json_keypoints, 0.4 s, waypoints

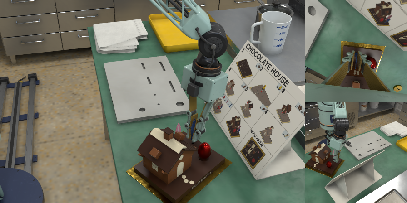R 857 -381 69, -12 -8 -99, 52 -86 0, 13. Camera 512 -1253 909, 18 78 -61, 97 -23 0
{"arm": {"points": [871.0, -371.5, 188.0, 848.4, -366.6, 69.2, 865.2, -394.5, 69.3]}}

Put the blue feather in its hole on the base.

{"arm": {"points": [871.1, -371.5, 178.5, 849.5, -368.3, 59.6, 864.2, -392.7, 59.7]}}
